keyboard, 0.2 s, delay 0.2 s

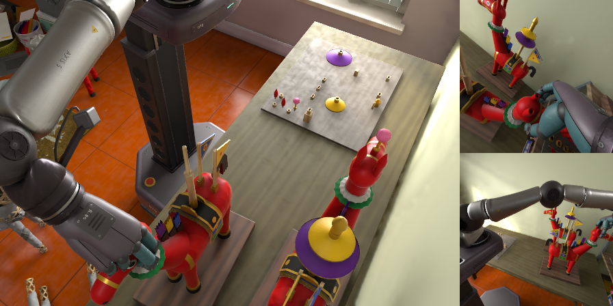R -151 542 210, -3 100 5, 90 5 -44, 47, tips 15 12 124, 24 74 125, 6 74 126, -11 42 57, -22 41 52. Base. Camera 1672, 0 81 58, 100 0 0

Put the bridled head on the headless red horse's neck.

> x15
